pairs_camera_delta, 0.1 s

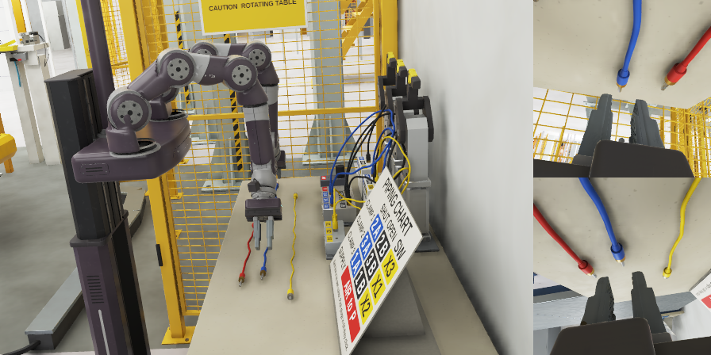R -8 176 1498, 0 91 -41, 99 -5 -11, 21. L 29 -12 2061, 11 50 86, -99 4 11, 22. Base. Camera 702, -8 -95 -31

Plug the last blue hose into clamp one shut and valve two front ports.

R: position x=-1 y=+16 z=-5 rotation rx=+0.1 ry=-0.8 rz=-0.1 grip=-1 | L: position x=+2 y=+8 z=+14 rotation rx=+0.1 ry=-0.2 rz=-0.3 | base forward=+0 left=+0 turn_left=+0.0
